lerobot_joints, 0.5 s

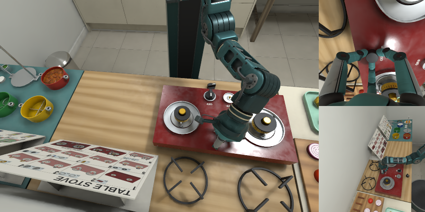R joints -7 34 70 -31 -78 -129, 608 10 76, 0 0 -100, -71 70 0, 25, tips 0 -20 152, 18 11 152, -19 11 152. Torso joints 770. Base. Camera 789 -173 654, -50 -4 -87, 7 99 -8
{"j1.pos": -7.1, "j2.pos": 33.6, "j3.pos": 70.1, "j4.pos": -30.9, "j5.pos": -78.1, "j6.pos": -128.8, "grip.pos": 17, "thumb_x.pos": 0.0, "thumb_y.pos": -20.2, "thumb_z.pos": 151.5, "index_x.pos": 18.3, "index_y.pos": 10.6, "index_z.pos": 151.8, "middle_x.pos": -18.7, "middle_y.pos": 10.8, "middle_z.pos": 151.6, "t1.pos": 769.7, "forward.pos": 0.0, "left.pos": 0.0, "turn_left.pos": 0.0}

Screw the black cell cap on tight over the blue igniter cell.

{"j1.pos": -8.0, "j2.pos": 36.4, "j3.pos": 64.9, "j4.pos": -36.0, "j5.pos": -83.6, "j6.pos": -115.9, "grip.pos": 7, "thumb_x.pos": 0.0, "thumb_y.pos": -5.3, "thumb_z.pos": 144.6, "index_x.pos": -0.6, "index_y.pos": -1.4, "index_z.pos": 140.9, "middle_x.pos": 0.3, "middle_y.pos": -0.2, "middle_z.pos": 141.7, "t1.pos": 769.7, "forward.pos": 0.0, "left.pos": 0.0, "turn_left.pos": 0.0}
